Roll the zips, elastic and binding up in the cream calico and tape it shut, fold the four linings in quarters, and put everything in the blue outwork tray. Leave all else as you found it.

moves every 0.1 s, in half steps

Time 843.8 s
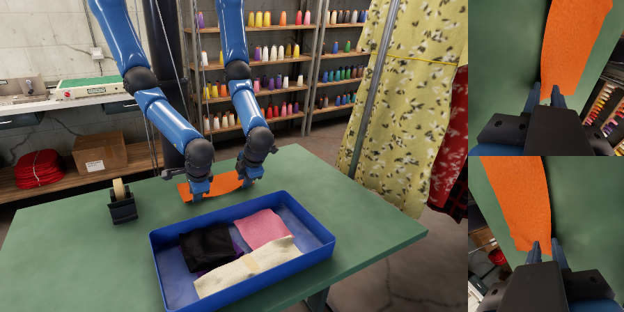C530 R467634419482591539538542418024e428549450 L508634438481590538462457582024e503551487

R503496497492500498500 L502496494493500496500
R504496493489500495500 L503496490489500495500
R507496485487500494500 L506496487487500494500
R508496481487500494503 L510496482487500494503
R508494481489500495500 L510496482489500495500
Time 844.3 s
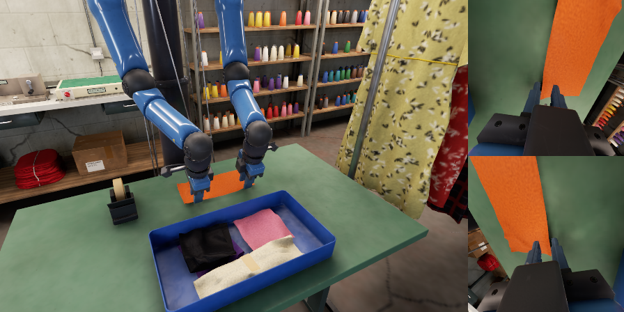C530 R469633415487595529540532414024e425551454 L509633434486595529460468586024e502553491

R508494481487500494500 L507494483489500495500
R507492483485500493500 L507492485485500493500
R505488489485500493500 L506488487485500493500
R505484491485500493500 L505484489485500493500
R505480491485500493503 L505478489483500493503
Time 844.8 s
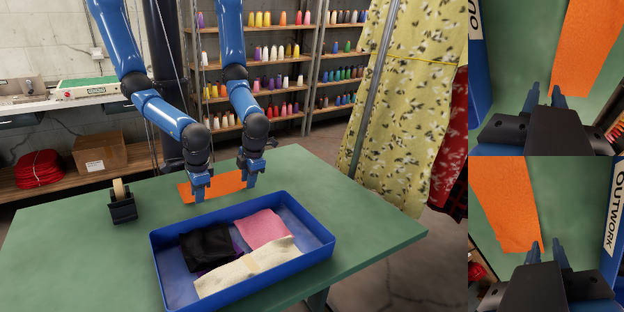C530 R471630412493598516541517411030e421554458 L511630430492598516458482589030e501556497

R505476491485500493500 L504476493486500492500
R504474493485502493504 L504472493486500492500
R504468499487512494500 L510462503485494493500
R508462509489524495503 L519452514487488494500
R509462513490530497500 L524450518489486495500
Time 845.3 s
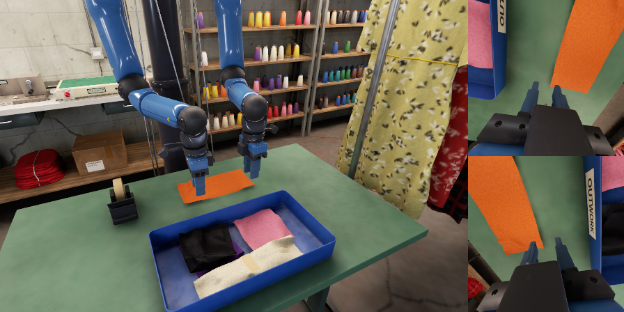C530 R472621412499600504530504405037e416558465 L514619431499600502452497588030e499559507

R509464513490530497503 L525454520489484495500
R509474511490530497500 L525460522487484494500
R509484513491530495505 L524464524487484494500
R511492514495532496500 L526468525487478496500
R511498514500534500504 L526470525485472500500
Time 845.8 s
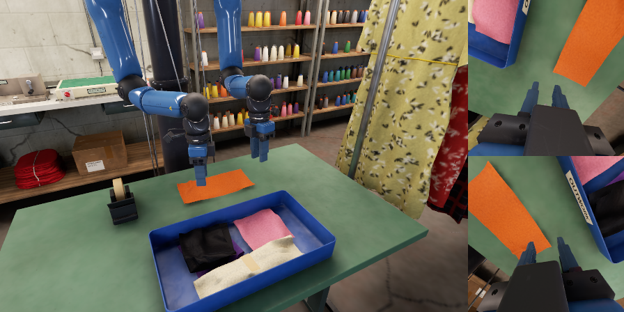C530 R475616415502600496501496400049e413559470 L521609437504599489437510577030e497561518

R511500514502534501500 L527472527483470501500
R510500516502534501505 L527474529484470499500
R510500516502536501500 L526476531484468499500
R510500516500536500504 L528478533484468499500
R512500516501534498500 L529480536484470499500
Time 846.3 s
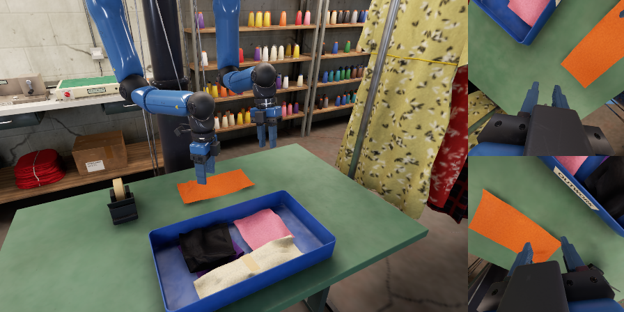C530 R478616419500600497467497406058e415559470 L529602446509596475417521552030e494562531

R512500516502534499504 L531482536484470499500
R512500516502536501500 L532486539484468499500
R512502516500536500505 L530490538484470499500
R512502516501534498500 L518494524490482499500
R514502517502534499504
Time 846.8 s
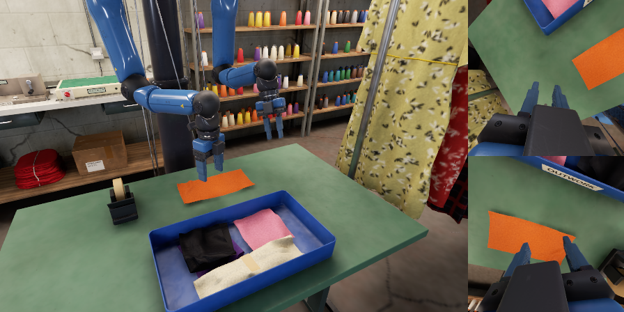C530 R481616424500600498438499422071e416559471 L536599454516593466408526529030e487561542

R514502515502534501500 L500500500500500500500
R514504515502536501505
R514504517501536498500
R516504517501534498504
R516506517502534501500
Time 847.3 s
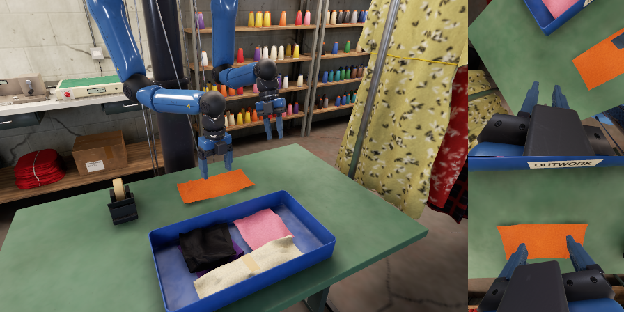C530 R486618428500600499415500447080e417559471 L536599454516593466408526529030e487561542

R514504517502532501500
R507504511500520500500
R503502503
hold
hold
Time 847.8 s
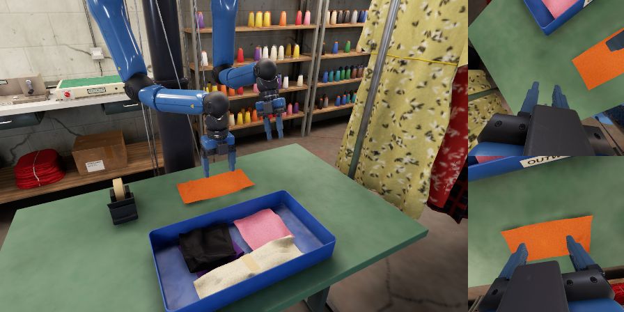C530 R487619430500600500409500458080e419558471 L536599454516593466408526529030e487561542

R504526495501502498500
R507550490
R506554487500502500500
R505544489500504500500
R502536494
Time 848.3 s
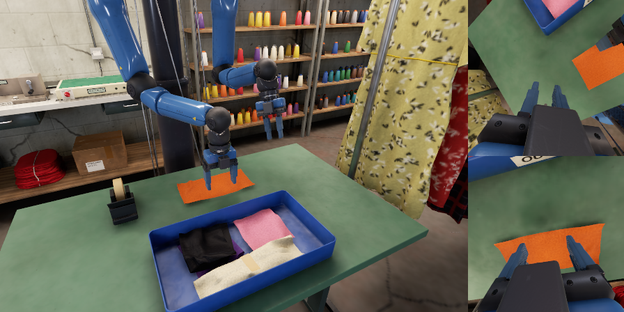C530 R488630427500600500408500460080e421557469 L536599454516593466408526529030e487561542

R501528498
R500522500
R500518500
R500514500
R501512498
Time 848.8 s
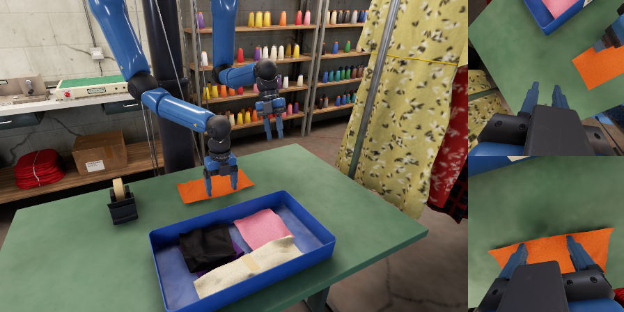C530 R489636427500600500408500460080e423557468 L536599454516593466408526529030e487561542

R500512500
R500510500
R500508500
R500506500
hold
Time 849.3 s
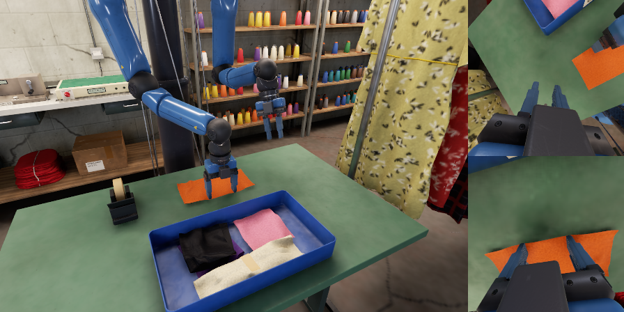C530 R489638427500600500408500460080e424556468 L536599454516593466408526529030e487561542

hold
hold
R500504500500500500495
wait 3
R500504500500500500495
R500504500500500500495
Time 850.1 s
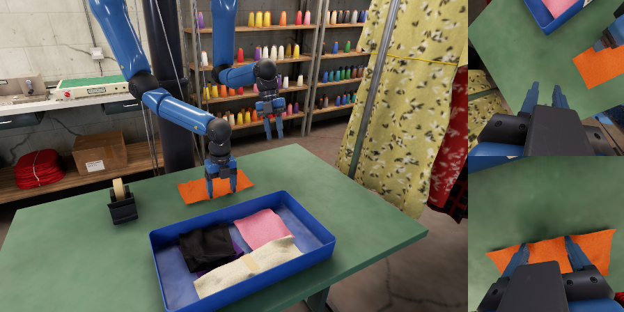C530 R489638427500600500408500460073e424556468 L536599454516593466408526529030e487561542

R499504502500500500495
R498504501500500500495
R498504499500500500495
R498504499500500500495
R499504502500500500495
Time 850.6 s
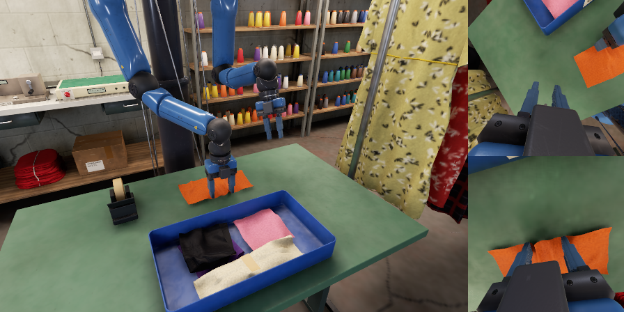C530 R489638427500600500408500460060e424556468 L536599454516593466408526529030e487561542

R499504502500500500495
R500504500500500500495
hold
R498504499500500500497
hold
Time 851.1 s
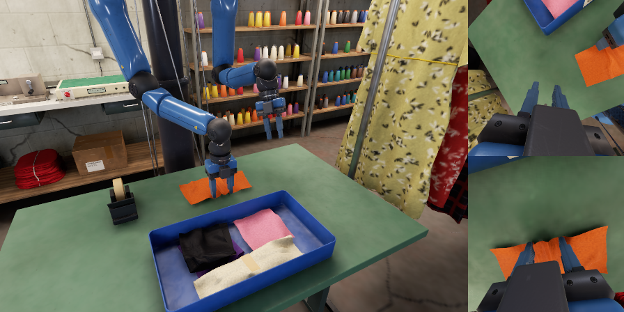C530 R489638427500600500408500460050e424556468 L536599454516593466408526529030e487561542

hold
hold
R498504501500500500495
hold
R499504502500500500495
hold
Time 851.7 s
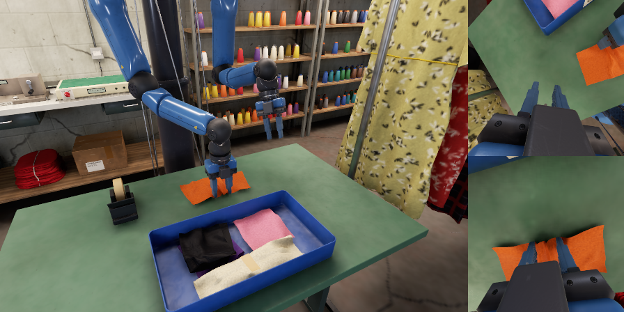C530 R489638427500600500408500460041e424556468 L536599454516593466408526529030e487561542

R500504500500500500495
hold
R498504499500500500495
hold
R498504501500500500495
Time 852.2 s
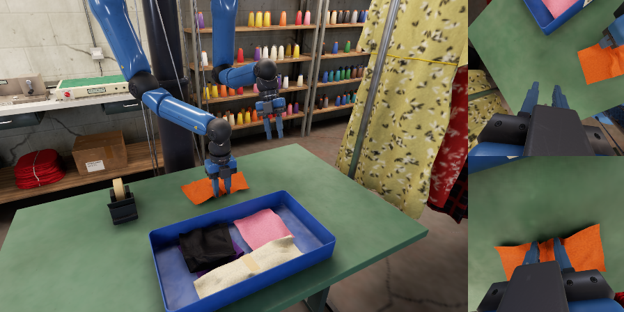C530 R489638427500600500408500460031e424556468 L536599454516593466408526529030e487561542

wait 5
R500504500500500500495
hold
hold
hold
hold
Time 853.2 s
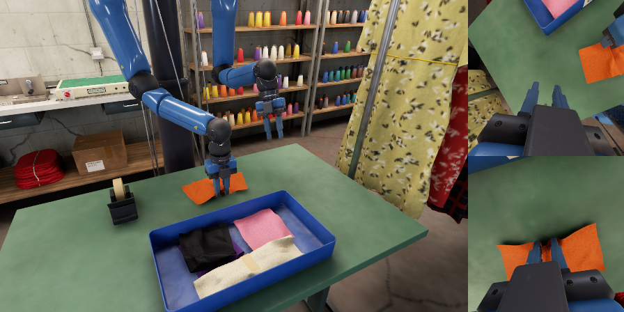C530 R489638427500600500408500460021e424556468 L536599454516593466408526529030e487561542

R498504501500500500495
hold
R499504502500500500495
hold
R498504501500500500497
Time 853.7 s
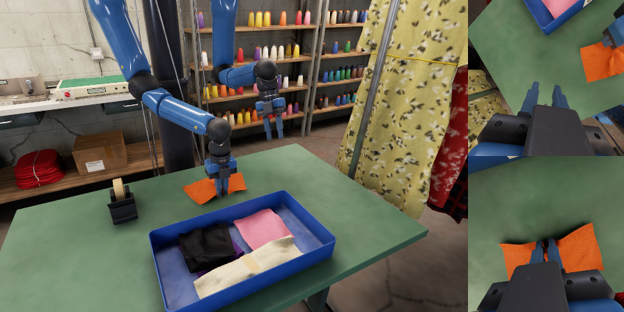C530 R489638427500600500408500460008e424556468 L536599454516593466408526529030e487561542

hold
R498504499500500500497
hold
hold
hold
R500504500500500500497
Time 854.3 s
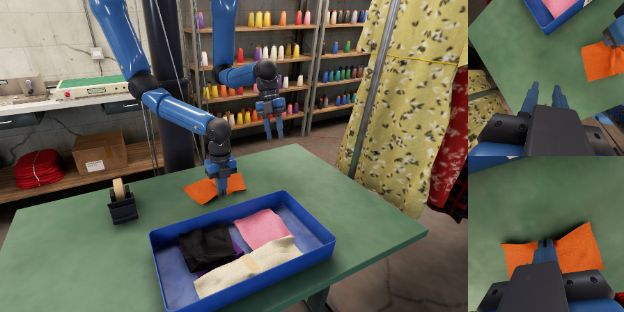C530 R489638427501600500408500460003e423556468 L536599454516593466408526529030e487561542

hold
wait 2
R498496501
R497488503500500500504
R499484504
R499484504
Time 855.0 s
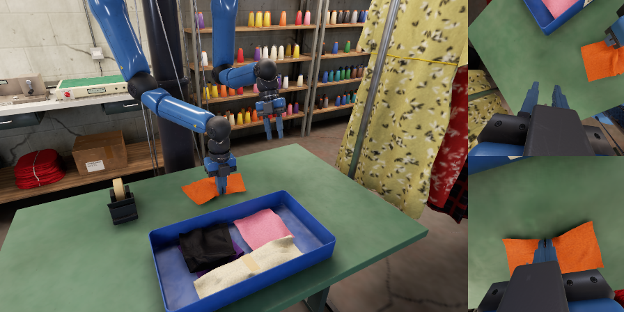C530 R489636428501600500408500460003e422557469 L536599454516593466408526529030e487561542

R499482502
R499482502
R499490502
hold
hold
hold
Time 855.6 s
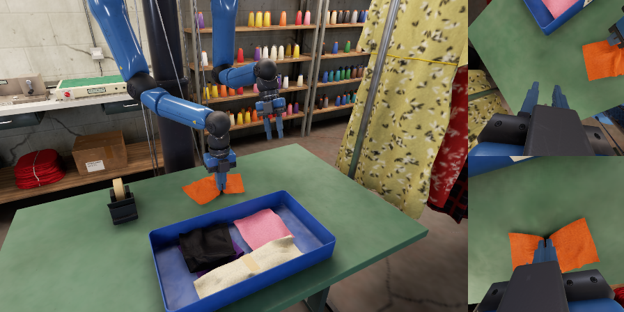C530 R488633428500600500408500460004e421557469 L536599454516593466408526529030e487561542

R500500500500500500510
R500500500500500500506
hold
hold
R500498500500500500504
hold
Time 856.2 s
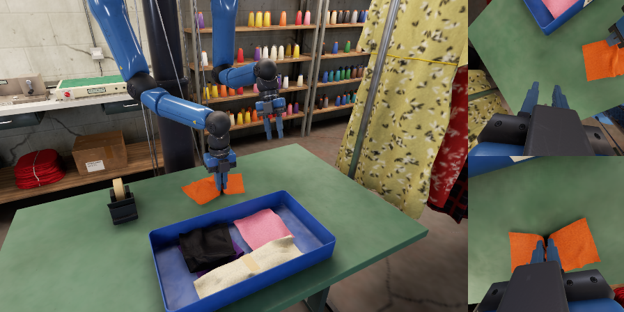C530 R488633428500600500408500460009e422557469 L536599454516593466408526529030e487561542

hold
hold
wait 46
R500500500500500500508
hold
hold
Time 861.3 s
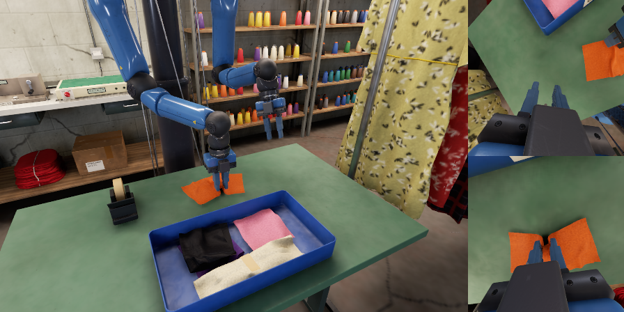C530 R488633428500600500408500460026e422557469 L536599454516593466408526529030e487561542

hold
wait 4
R497498503500500500513
R496496505500500500526
R495496509
R493498510500500500530
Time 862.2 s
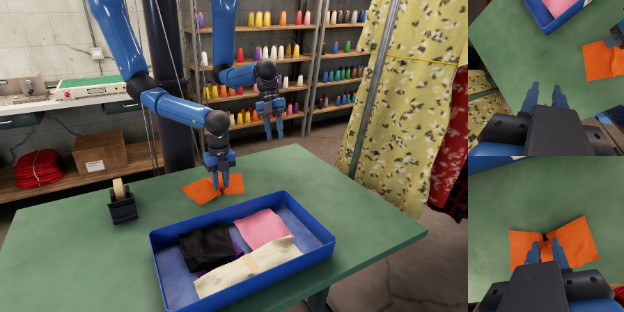C530 R488632429500600500408500460026e421558470 L536599454516593466408526529030e487561542

R492500514
R490500520500500500522
R488500526
R486502527500500500504
R489500524
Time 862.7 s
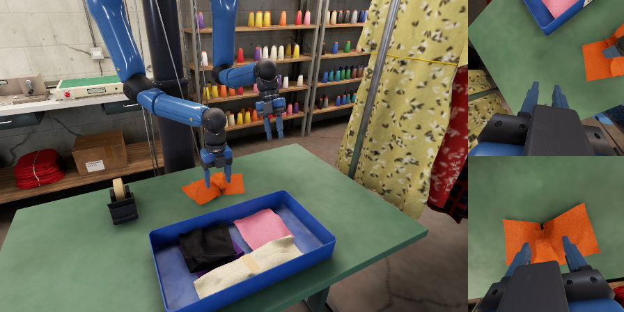C530 R485632435501600500408500460064e416559474 L536599454516593466408526529030e487561542

R490502518
R495506511
R496510505
R499514504
R499516502
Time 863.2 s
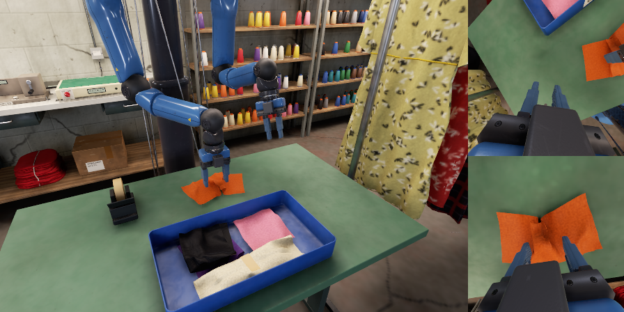C530 R483635438500600500408500460064e414560475 L536599454516593466408526529030e487561542

R500514500
R500510500
hold
R500500500
R500500500500500500495
hold
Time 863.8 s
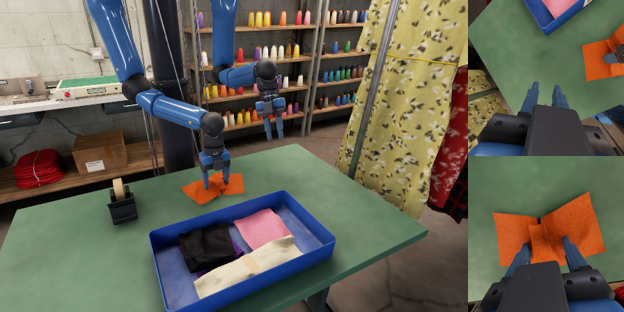C530 R483637438500600500408500460064e415560475 L536599454516593466408526529030e487561542

R500498500
R500498500500500500495
hold
R499500502500500500495
hold
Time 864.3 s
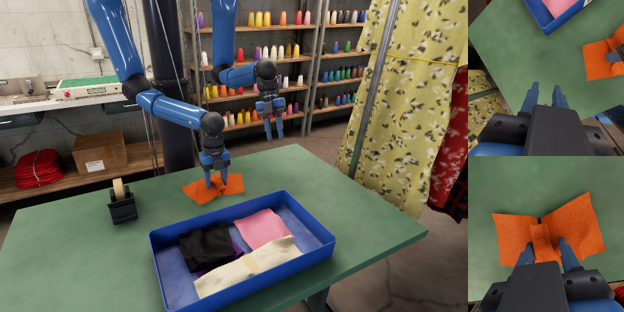C530 R483637438500600500408500460049e415560475 L536599454516593466408526529030e487561542

R500500500500500500495
hold
hold
R500500500500500500495
hold
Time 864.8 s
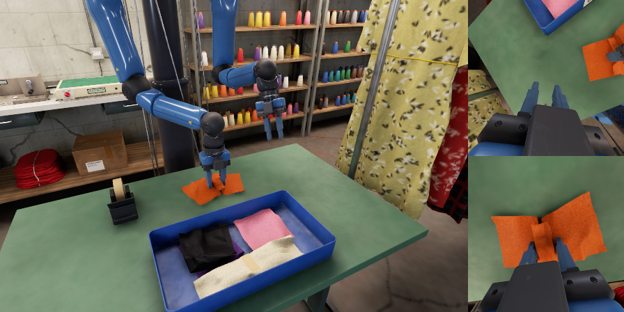C530 R483637438500600500408500460039e415560475 L536599454516593466408526529030e487561542

R500498500500500500495
hold
R500500500500500500495
hold
R500500500500500500495
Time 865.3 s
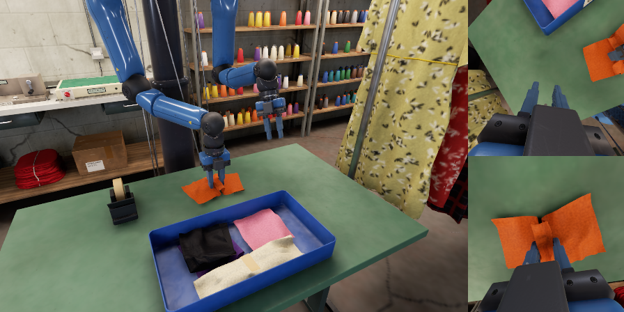C530 R483637438500600500408500460029e415560475 L536599454516593466408526529030e487561542

hold
hold
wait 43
R499496498500500500506
R499496496500500500512
R502496494
